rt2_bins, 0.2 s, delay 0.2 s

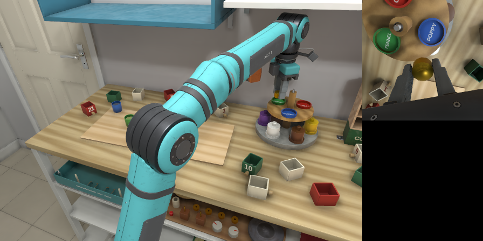R 661 -505 195, 0 0 -100, -98 -22 0, 31. Camera -154 -244 641, 82 10 -57, 8 -100 -6

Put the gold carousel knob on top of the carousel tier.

0 132 119 132 129 128 150 252
